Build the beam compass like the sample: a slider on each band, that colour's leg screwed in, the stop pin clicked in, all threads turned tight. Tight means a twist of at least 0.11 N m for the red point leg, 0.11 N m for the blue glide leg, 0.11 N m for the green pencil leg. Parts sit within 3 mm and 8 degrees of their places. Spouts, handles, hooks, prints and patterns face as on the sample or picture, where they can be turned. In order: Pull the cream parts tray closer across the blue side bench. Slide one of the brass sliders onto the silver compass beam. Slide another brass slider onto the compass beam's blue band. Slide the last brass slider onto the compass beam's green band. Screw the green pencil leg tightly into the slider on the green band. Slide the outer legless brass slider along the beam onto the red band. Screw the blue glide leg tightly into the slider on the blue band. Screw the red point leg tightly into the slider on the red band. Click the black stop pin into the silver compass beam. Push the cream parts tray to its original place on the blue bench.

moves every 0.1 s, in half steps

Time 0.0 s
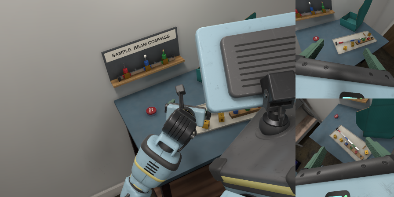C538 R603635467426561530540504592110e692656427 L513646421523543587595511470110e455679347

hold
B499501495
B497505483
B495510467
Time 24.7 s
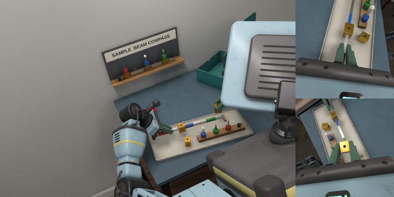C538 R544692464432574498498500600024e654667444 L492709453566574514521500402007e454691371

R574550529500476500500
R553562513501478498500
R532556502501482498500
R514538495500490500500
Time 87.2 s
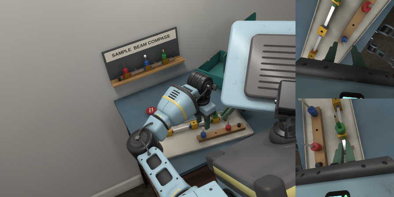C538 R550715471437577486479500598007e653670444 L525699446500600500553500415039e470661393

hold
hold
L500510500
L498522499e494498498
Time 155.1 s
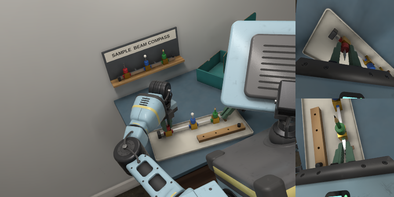C538 R550715471437577487479500598007e653670444 L487710458500600499583500556021e460662386

L500500500503606500500
L502500501503608500500
L502500501503608500500
L502500501503608500500
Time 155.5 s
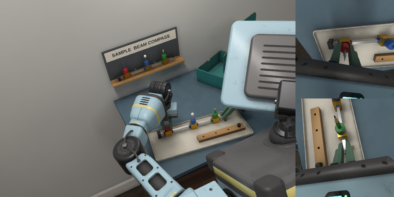C538 R550715471437577487479500598007e653670444 L487710458500600500598500479021e459661386

L502500501503610500500
L502500501501608498500
L502500501501608498500
L500500500503608500500
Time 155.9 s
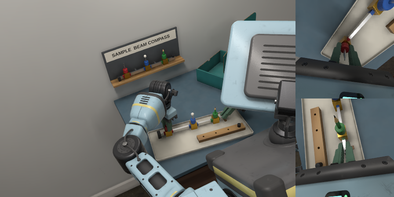C538 R550715471437577487479500598007e653670444 L487710458500600499552500414021e459660386

L500500500503608500500
L500500500501608498500
L502500501501608498500
L502500501501606498500
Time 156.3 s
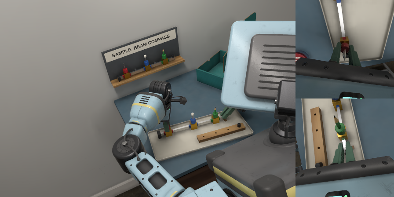C538 R550715471437577487479500598007e653670444 L487710458500600500474500403021e459659386

L500500500502608501500
L501500498502608501500
L500500500500608500500
L500500500500606500500
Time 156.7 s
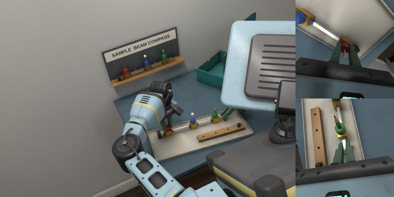C538 R550715471437577487479500598007e653670444 L487710458499600500412499453021e459658386

L500500500500608500500
L500500500500600500500
L500500500500564500500
hold
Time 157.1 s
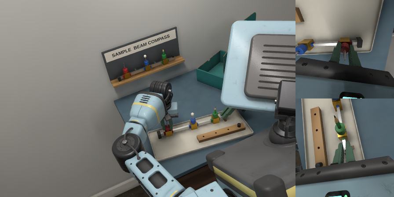C538 R550715471437577487479500598007e653670444 L488710458499600500400499509021e459658386

hold
hold
L498500499500456500508
L498500499498412499500
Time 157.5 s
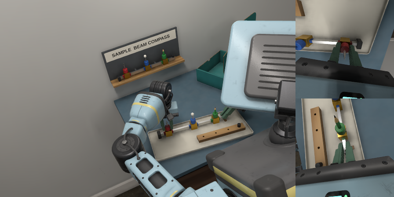C538 R550715471437577487479500598007e653670444 L487710458499600500401499487029e459658386

L500500500498396499500
L502500501498396499500
L500500500498394499500
L498500499498394499500
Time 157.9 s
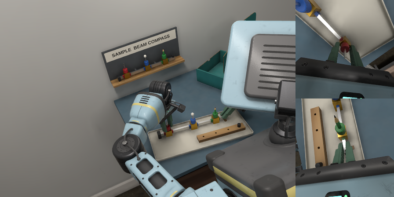C538 R550715471437577487479500598007e653670444 L487710458500600500440500420029e459659386

L498500499500394500500
L500500500499394502500
L500500500498394499500
L502500501498394499500
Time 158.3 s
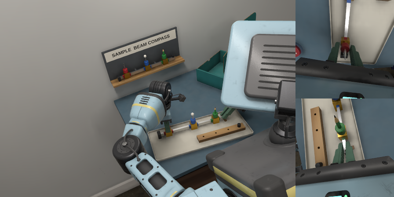C538 R550715471437577487479500598007e653670444 L487710458500600500515500401029e459660386

L500500500498394499500
L501500498498396499500
L500502500499396502500
L500502500499394502500
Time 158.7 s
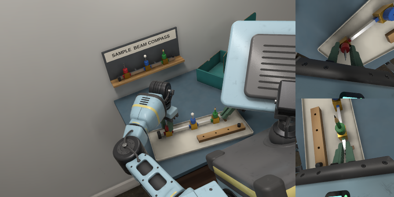C538 R550715471437577487479500598007e653670444 L487710458500600500581500442029e459661386

L500500500498394499500
L500498500498396499500e498498499
L500500500500396500500
L500500500500396500500
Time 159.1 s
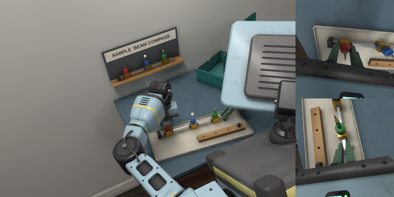C538 R550715471437577487479500598007e653670444 L487710458500600500599500517029e459661386

L500500500498396499500
L500500500498410499490
L500500500500482500500
L500500500500558500500
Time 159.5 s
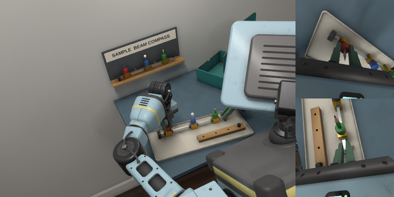C538 R550715471437577487479500598007e653670444 L487710458500600500587499549022e459662386

L500500500502594501500
L500500500502602501500
L500500500502604501497
L500500500502604501500
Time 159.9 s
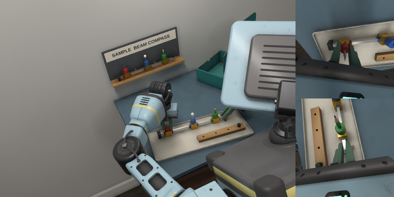C538 R550715471437577487479500598007e653670444 L488710458500600500597500475021e459661386

L499500502502602501500
L499500502500602500500
L500500500501604498500
L500500500503604500500
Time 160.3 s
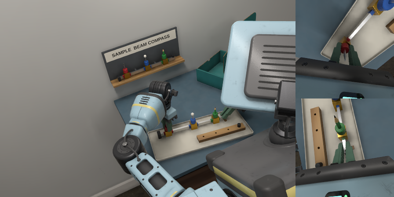C538 R550715471437577487479500598007e653670444 L487710458500600499552499414021e459660386

L500500500503604500500
L499500502502602501500
L499500502502602501500
L500500500503602500500
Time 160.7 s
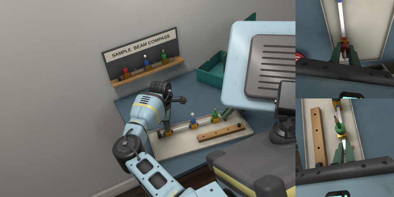C538 R550715471437577487479500598007e653670444 L487710458499600499477499403021e459659386

L500500500501602498500
L500500500501594498500
L502500501503560500500
L500500500500524500500
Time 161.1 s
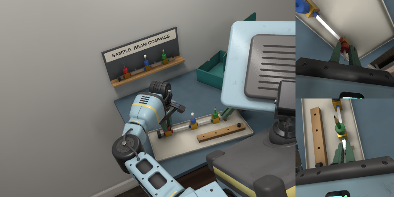C538 R550715471437577487480500598007e653670444 L487710458500600500430500429022e459659386

L500500500
L500500500500502500500
hold
hold
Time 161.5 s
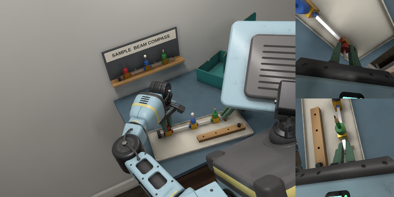C538 R550715471437577487480500598007e653670444 L487710458500600500430500429021e459659386

L500500500500520500500
L500500500500534500500
L500500500500526500500
hold
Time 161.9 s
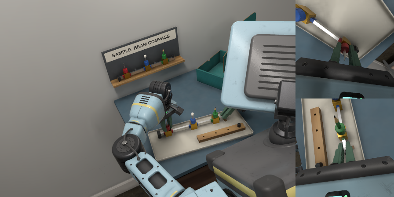C538 R550715471437577487480500598007e653670444 L487710458500600500420500440021e459659386

hold
R500500500500498500528 L500500500500502500514
hold
hold
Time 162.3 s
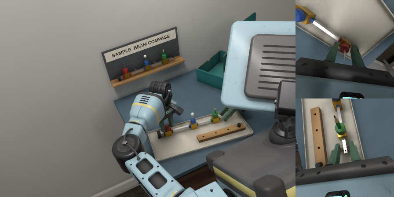C538 R550715471437577487479500598032e653670444 L487710458500600500419500441035e459659386

hold
L500498497
R501492498 L505492491504500498500
R502484497501500496500 L506482482508500496500
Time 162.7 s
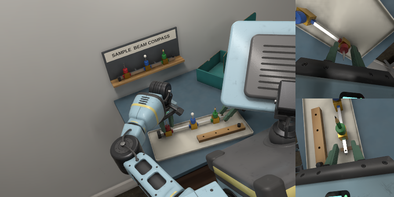C538 R550714470437577486479500598035e653670444 L488709457501600502419502441035e458659385

R507476491501500488500 L503464470512500494500
R513474483505500481500 L496448459515500491500
R520478475506500472500 L482440455519500489500
R523484470507500465495 L467438454520500488500
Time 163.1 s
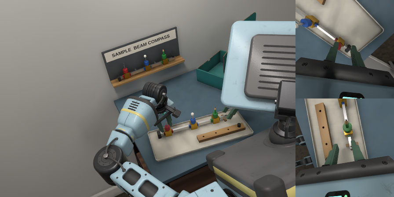C538 R553709466451587489479500598035e653664445 L485698448507599514420514442035e446657375

R523486470507500462500 L459440458520500488500
R525486471508500463500 L461446462519500489500
R526486470508500463500e478458508 L471460472513500493500
R526486470508500463500 L482476484508500496500
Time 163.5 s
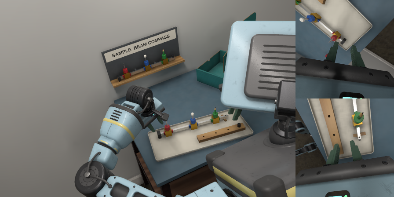C538 R559706460477597495479500598030e648655447 L478687441514595526421527445035e436655361

R525486471505500464500 L491488493
R524488473506500466500
R519488479504500475500
R513490487504500485500
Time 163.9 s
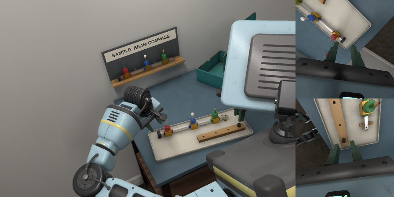C538 R564703455498600499479500598030e642649449 L477686441514595527421528445035e435655359

R506496495501500493500
R501500498500500497500
hold
hold
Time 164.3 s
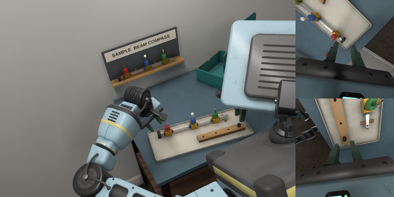C538 R564703454500600500479500598030e640649449 L477687441514595527421528445035e435655359

R500506500
R498516499
R498530499
R498540499
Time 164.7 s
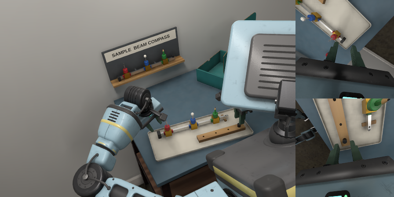C538 R564708454500600500479500598030e640650449 L477687441514595527421528445035e435655359

R500540500
R499534502
R500524500
R500512500
